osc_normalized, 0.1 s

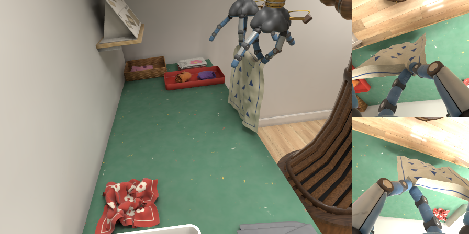R 525 -135 342, 6 13 -99, 42 90 14, 0, tips 0 -9 178, 140 0 161, 0 11 178, -141 0 161. L 522 109 342, 7 -13 -99, -45 88 -14, 0, tips 0 10 179, 153 0 151, 2 -9 175, -140 0 160. Base. Camera 869 934 644, 0 -85 -52, -99 7 -10

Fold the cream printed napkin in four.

[-0.056, -0.001, -0.005, 0.000, 0.000, 0.000, 1.00, 0.000, 0.000, 0.000, 0.000, 0.000, 0.000, 0.000, 0.000, 0.000, 0.000, 0.000, 0.000, -0.053, -0.001, -0.010, 0.000, 0.000, 0.000, 1.00, 0.000, 0.000, 0.000, 0.000, 0.000, 0.000, 0.000, 0.000, 0.000, 0.000, 0.000, 0.000, 0.000, 0.000, 0.000]
